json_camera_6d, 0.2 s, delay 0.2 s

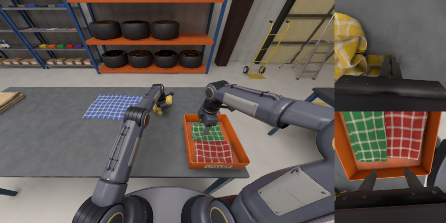R 189 78 581, -1 70 71, 0 71 -70, 66. L -17 -2 897, 20 65 74, 29 68 -67, 4. Base. Head 0 45. Camera 1469, 0 -71 -71
{"right": {"position": [0.189, 0.078, 0.581], "rotation": [1.000, 0.007, 0.002, -0.003, 0.710, -0.705], "gripper": 0.066}, "left": {"position": [-0.017, -0.002, 0.897], "rotation": [0.937, -0.345, 0.053, 0.288, 0.680, -0.675], "gripper": 0.004}, "base": [0.000, 0.000, 0.000], "head": [-0.001, 0.785]}

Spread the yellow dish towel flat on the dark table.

{"right": {"position": [0.189, 0.078, 0.581], "rotation": [1.000, 0.007, 0.002, -0.004, 0.709, -0.705], "gripper": 0.066}, "left": {"position": [-0.021, -0.012, 0.873], "rotation": [0.937, -0.344, 0.054, 0.288, 0.678, -0.676], "gripper": 0.000}, "base": [0.000, 0.000, 0.000], "head": [-0.001, 0.785]}
